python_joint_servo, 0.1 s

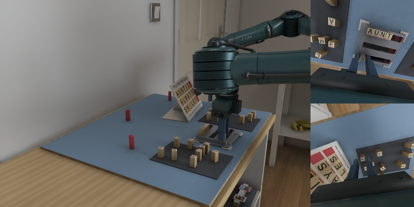R joints 97 36 -110 81 -82 75 -48, 537 -211 871, 0 0 -100, -100 -1 0, 21. L joints 86 23 -99 103 84 -80 81, 410 43 845, 0 0 -100, 1 -100 0, 21. Torso joints 354. Base. Camera 152 860 1222, 50 -81 -31, -85 -52 -1
right.servo_j([1.689, 0.627, -1.922, 1.412, -1.424, 1.306, -0.833])
right.gripper.move(0.021)
left.servo_j([1.500, 0.401, -1.730, 1.793, 1.465, -1.402, 1.418])
left.gripper.move(0.021)
torso.move(0.354)
base.move(0.000, 0.000, 0.000)

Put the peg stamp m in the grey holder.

right.servo_j([1.689, 0.627, -1.923, 1.413, -1.425, 1.306, -0.831])
left.servo_j([1.510, 0.403, -1.720, 1.799, 1.477, -1.414, 1.419])
left.gripper.move(0.028)
